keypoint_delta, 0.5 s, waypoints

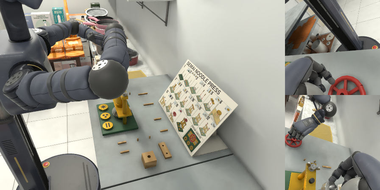R -88 434 829, 0 100 -1, 17 0 99, 13, tips 15 26 124, 15 63 125, 7 45 63, -10 42 56, -22 41 51. L -214 674 1099, 0 100 0, 55 0 84, 23, tips 15 -21 124, 15 -73 125, 6 -43 74, -10 -41 66, -21 -39 60. Base. Camera 726, 2 57 82, 100 -4 0

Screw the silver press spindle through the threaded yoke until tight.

R502502499490500519508500482t502520494i503481493m500500500r500500500l501500500 L500500500502500505497500497t500500500i500500500m500500500r500500500l500500499 B500500500
